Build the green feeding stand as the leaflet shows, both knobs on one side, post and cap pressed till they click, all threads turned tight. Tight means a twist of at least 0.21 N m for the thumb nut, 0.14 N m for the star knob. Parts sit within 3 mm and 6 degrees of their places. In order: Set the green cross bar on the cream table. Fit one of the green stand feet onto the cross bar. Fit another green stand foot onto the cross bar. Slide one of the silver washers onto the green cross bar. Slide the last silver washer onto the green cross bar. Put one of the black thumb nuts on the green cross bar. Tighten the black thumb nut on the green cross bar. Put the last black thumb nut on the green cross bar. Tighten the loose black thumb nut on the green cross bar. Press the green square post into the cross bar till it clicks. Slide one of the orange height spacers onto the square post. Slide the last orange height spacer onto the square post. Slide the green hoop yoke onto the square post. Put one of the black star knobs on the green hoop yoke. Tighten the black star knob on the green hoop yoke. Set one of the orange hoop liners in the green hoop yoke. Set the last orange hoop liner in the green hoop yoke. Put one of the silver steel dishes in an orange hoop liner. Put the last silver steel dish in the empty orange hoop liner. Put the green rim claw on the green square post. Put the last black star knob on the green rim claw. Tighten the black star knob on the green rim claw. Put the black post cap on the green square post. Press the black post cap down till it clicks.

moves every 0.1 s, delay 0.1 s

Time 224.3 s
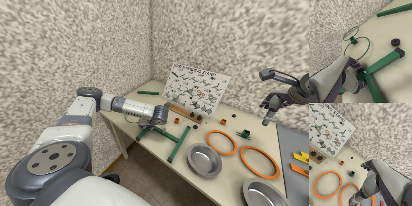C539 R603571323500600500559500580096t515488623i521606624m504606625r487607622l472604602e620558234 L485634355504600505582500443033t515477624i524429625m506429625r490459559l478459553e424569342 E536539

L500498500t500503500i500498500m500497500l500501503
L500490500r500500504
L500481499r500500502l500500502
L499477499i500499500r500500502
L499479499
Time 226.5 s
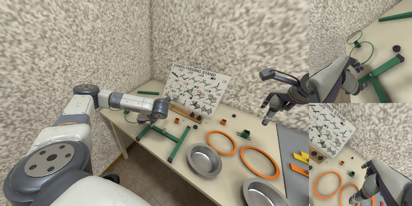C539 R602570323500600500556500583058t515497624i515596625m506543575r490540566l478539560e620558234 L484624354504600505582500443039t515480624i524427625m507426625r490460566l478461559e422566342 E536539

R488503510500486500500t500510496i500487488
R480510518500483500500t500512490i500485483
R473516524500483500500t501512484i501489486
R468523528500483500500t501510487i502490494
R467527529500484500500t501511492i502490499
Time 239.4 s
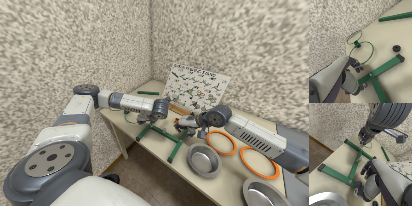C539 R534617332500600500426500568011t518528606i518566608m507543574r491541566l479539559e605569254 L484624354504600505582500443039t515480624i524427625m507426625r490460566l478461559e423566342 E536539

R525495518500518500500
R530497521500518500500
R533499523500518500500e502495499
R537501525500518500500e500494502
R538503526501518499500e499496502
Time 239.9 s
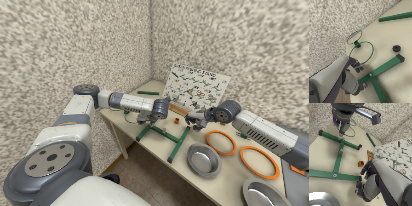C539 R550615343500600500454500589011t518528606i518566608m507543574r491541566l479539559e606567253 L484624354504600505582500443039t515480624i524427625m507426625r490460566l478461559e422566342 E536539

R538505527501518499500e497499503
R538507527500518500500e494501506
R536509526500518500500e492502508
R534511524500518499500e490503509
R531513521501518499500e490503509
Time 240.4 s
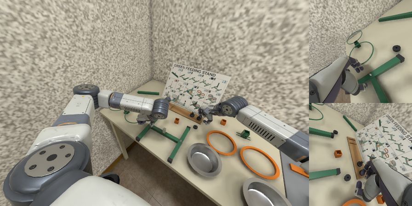C539 R570619358500600500486500599011t518528606i518566608m507543574r491541566l479539559e602567257 L484624354504600505582500443039t515480624i524427625m507426625r490460566l478461559e422566342 E536539

R527515519501518500500
R521517515500517500500
R516518511500517499500
R509516507501514499500
R504511503501510499500
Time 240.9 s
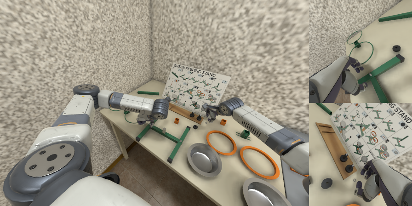C539 R583628366500600500519500598011t518528606i518566608m507543574r491541566l479539559e596570262 L484624354504600505582500443039t515480624i524427625m507426625r490460566l478461559e422566342 E536539

R502506501
R500502500500502500500
hold
hold
hold
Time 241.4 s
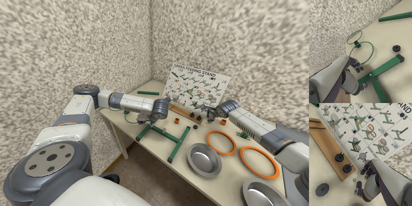C539 R583630367500600500526500596011t518528606i518566608m507543574r491541566l479539559e595571262 L484624354504600505582500443039t515480624i524427625m507426625r490460566l478461559e423566342 E536539

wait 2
R500509500
R500517501
R500519501499499500500
R500514501
R500512500
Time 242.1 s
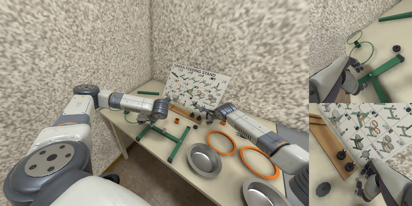C539 R583636367500600500525500597011t518528606i518566608m507543574r491541566l479539559e593575263 L484624354504600505582500443039t515480624i524427625m507426625r490460566l478461559e422566342 E536539

R500511500
R500507500
hold
hold
Rt500505500i500496501
hold
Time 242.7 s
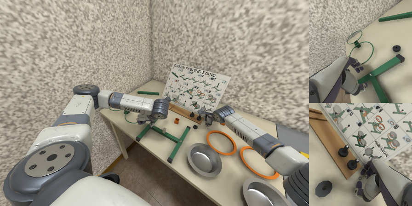C539 R583639367500600500525500597011t518529606i518566607m507543574r491541566l479539559e592576263 L484624354504600505582500443039t515480624i524427625m507426625r490460566l478461559e423566343 E536539

Ri500496500
Ri501495500
Rt500501500
Rt500502500i501496501
Rt500503500i500496501
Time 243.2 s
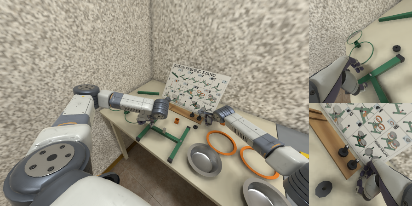C539 R583639367500600500525500597002t518534606i519558607m507543574r491541566l479539559e592576263 L484624354504600505582500443039t515480624i524427625m507426625r490460566l478461559e423566343 E536539

Ri500496501
Rt500499500i499500500
Rt500500499i500499499m500500499r500500498l500500499
Rt500502499i500498499m500500498l500500498
Rm500500497r499500497
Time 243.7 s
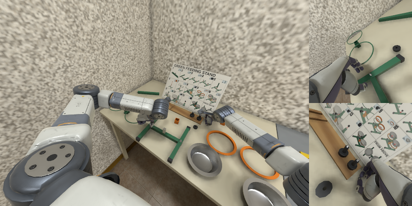C539 R583639367500600500525500597000t518535606i519556607m507543573r491541565l478539559e592576263 L484624354504600505582500443039t515480624i524427625m507426625r490460566l478461559e423566343 E536539

Rl501500498
hold
Rm500500499r500500499
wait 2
R500501499
R500499499
R500497500
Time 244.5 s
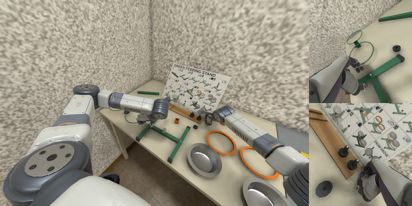C539 R583639367500600500525500597000t518535607i519556608m507543570r490541562l479539556e593576263 L484624354504600505582500443039t515480624i524427625m507426625r490460566l478461559e423566343 E536539

R500494500
R500492500e503493500
R500491500e503492500
R500491500
R500493500
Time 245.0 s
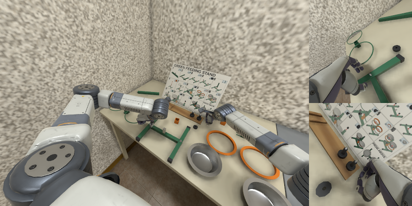C539 R583636367500600500525500597000t518535607i519556608m507543570r490541562l479539556e594573263 L484624354504600505582500443039t515480624i524427625m507426625r490460566l478461559e422566342 E536539

R501493500
R501493500
R500495500
hold
R500499500
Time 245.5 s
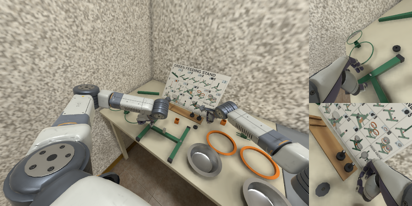C539 R583632367500600500525500597000t518535607i519556608m507543570r490541562l479539556e594572263 L484624354504600505582500443039t515480624i524427625m507426625r490460566l478461559e422566342 E536539

hold
hold
hold
R500498500 L498492502e498490501
R500494500 L494484506e495484500
R500488500 L486479515
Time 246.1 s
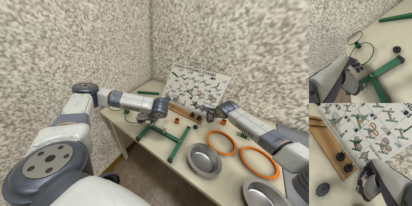C539 R583630367500600500525500597000t518535607i519556608m507543570r490541562l479539556e595571263 L483620356504600505582500443039t515480624i524427625m507426625r490460566l478461559e421562342 E536539

R500483500 L477479523
R499476500 L470483529
R499472500e504483500 L468489532
R500470500 L468495534500500500500
R501470500 L470498532
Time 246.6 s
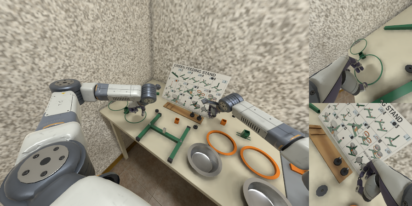C539 R583618367500600500525500597000t518535607i519556608m507543570r490541562l479539556e597565263 L468613371504600504582499443039t515480624i524427625m507426625r490460566l478461559e407557336 E536539

R500474500 L476502525
R500478500 L483504518
R500486500 L491503510
R501491501 L497501503
R500496500
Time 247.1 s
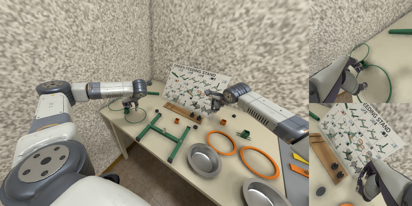C539 R583608367500600500526500597000t518535607i519556608m507543570r490541562l479539556e598560263 L460614380504600505582499442039t515480624i524427625m507426625r490460566l478461559e402557332 E536539

hold
R500500500
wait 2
B500500505
B500500515
B500500526
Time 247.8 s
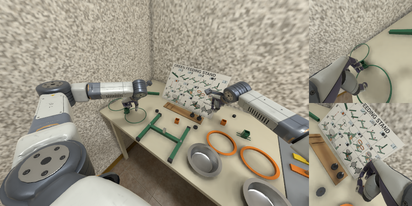C539 R583607367500600500525500597000t518535607i519556608m507543570r490541562l479539556e597560264 L460614380504600505582500443039t515480624i524427625m507426625r490460566l478461559e401557332 E536539

B500500537
B500500546
B500500555
B500500561
B500500568
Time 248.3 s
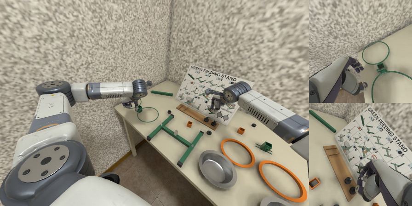C539 R583607367500600500525500597000t518535607i519556608m507543570r490541562l479539556e596560266 L460614380504600505582500443039t515480624i524427625m507426625r490460566l478461559e399557330 E536539

B500500572
B500500576
B500500579
B500500578
B500500578
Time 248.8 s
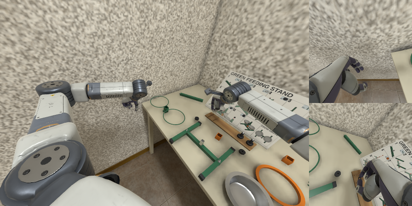C539 R583607367500600499525501597000t518535607i519556608m507543570r490541562l479539556e596560266 L460614379504600505582499443039t515480624i524427625m507426625r490460566l478461559e399557329 E536539

B500500574
B500500571
B500500566
B500500558
B500500550
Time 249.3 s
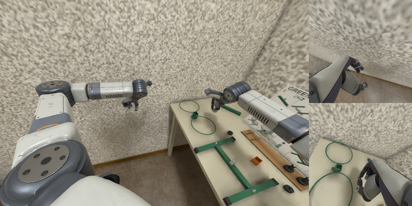C539 R583607367500600499525501597000t518535607i519556608m507543570r490541562l479539556e597560265 L460614379504600505582499443039t515480624i524427625m507426625r490460566l478461559e400557330 E536539

B500500542
B500500532
B500500521
B500500511
hold
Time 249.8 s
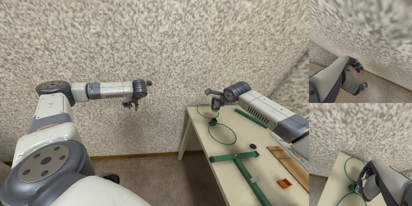C539 R583607367500600499525500597000t518535607i519556608m507543570r490541562l479539556e598560263 L460614379504600505582499442039t515480624i524427625m507426625r490460566l478461559e402557332 E536539

hold
hold
hold
hold
E491501
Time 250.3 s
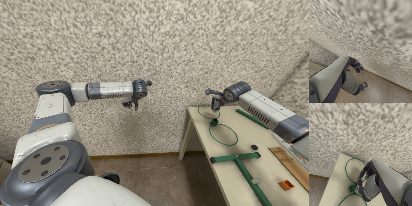C539 R583607367500600500525500597000t518535607i519556608m507543570r490541562l479539556e598560263 L460614380504600505582500443039t515480624i524427625m507426625r490460566l478461559e402557332 E536539

E468504
E436508
E403513
E378516
E366517
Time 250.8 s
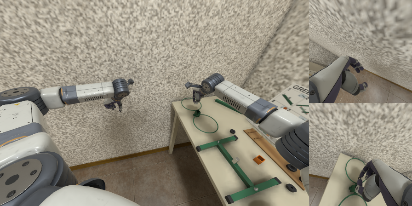C541 R539606387500600500497500600000t518535607i519556608m507543570r490541562l479539556e583559291 L417613363502600506595500469039t515480624i524427625m507426625r490460566l478461559e376556302 E520541

E368517
E383515
E410511
E446506
hold
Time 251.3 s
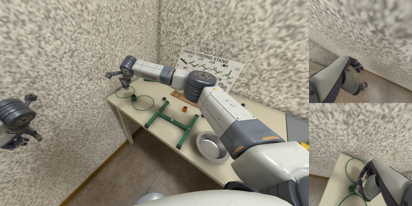C546 R436605383500600500438500578000t518535607i519556608m507543570r490541562l479539556e528557332 L352612292499600506595500531039t515480624i524427625m507426625r490460566l478461559e355554217 E483546

hold
hold
hold
hold
hold
R501498500500498500500
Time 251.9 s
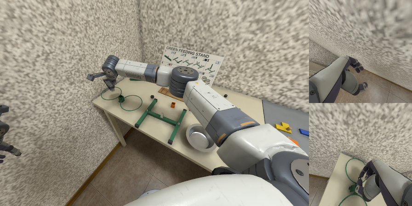C546 R427604379500600500434500575000t518535607i519556608m507543570r490541562l479539556e522557333 L349611284498600506593500536039t515480624i524427625m507426625r490460566l478461559e356554210 E480546

R503495499500495500500
R508493497500492500500
R514493495500490500500
R522495493500489500500
R528497490500489500500
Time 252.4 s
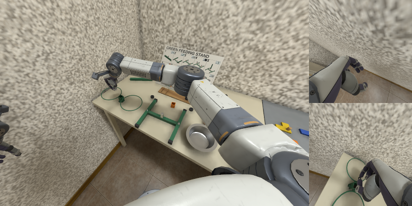C546 R433601377501600500423500564000t518535607i519556608m507543570r490541562l479539556e531557336 L349612284498600506593499536039t515480624i524427625m507426625r490460566l478461559e356554210 E480546

R533500488499489500500
R535503487499489500500
R536505487500490500500e543504500
R536506487500490500500e541504498
R536509487499490500500e539505496
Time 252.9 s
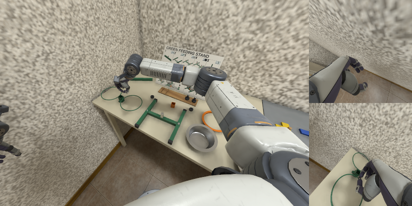C546 R452603370500600501412500547000t518535607i519556608m507543570r490541562l479539556e553560336 L349611284498600506593499536039t515480624i524427625m507426625r490460566l478461559e356554210 E480546

R535510486499491500500
R535511487499491500500
R535513487499490500500
R534515488500489500500
R532516488500489500500
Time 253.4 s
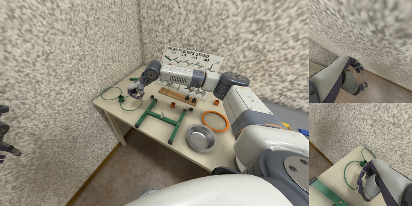C546 R472610363500600501405500530000t518535607i519556608m507543570r490541562l479539556e573564332 L349612284498600506593499536039t515480624i524427625m507426625r490460566l478461559e356554210 E480546

R526517490499490500500
R520517493499490500500
R515517495500491499500
R510516497500492499500
R505512498499494500500
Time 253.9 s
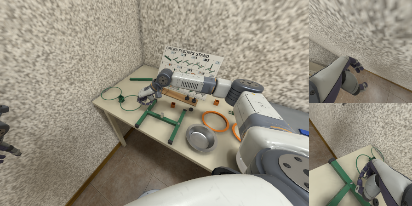C546 R482619359500600500401500512000t518535607i519556608m507543570r490541562l479539556e582568327 L349612284498600506593500536039t515480624i524427625m507426625r490460566l478461559e356554210 E480546

R502508500500496500500
hold
hold
R500500500
hold
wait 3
